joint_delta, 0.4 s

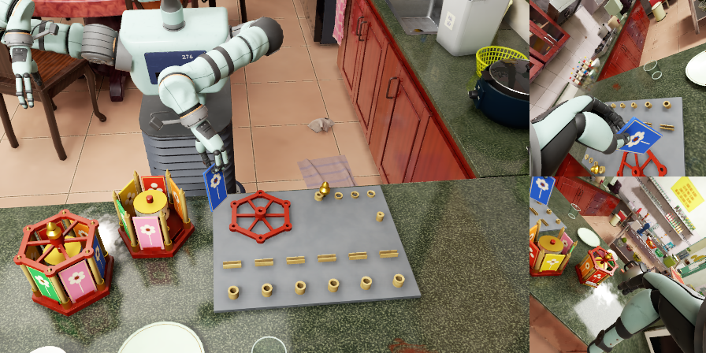R joints 146 117 -93 130 -113 104 -170, 387 -340 354, 0 0 -100, 100 0 0, 81, tips 13 -10 103, 18 89 104, 3 90 105. L joints 130 38 -102 70 126 -112 140, 631 107 284, 0 0 -100, -64 -77 0, 2, tips 13 -32 103, 18 -46 103, 4 -46 102. Torso joints 175. Base. Camera 1476 159 1036, -73 6 -68, 8 100 0

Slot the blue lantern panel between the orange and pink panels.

R500499500500500500501500 L543321473303653392591498t500496499i500501499m500501499 B500500500
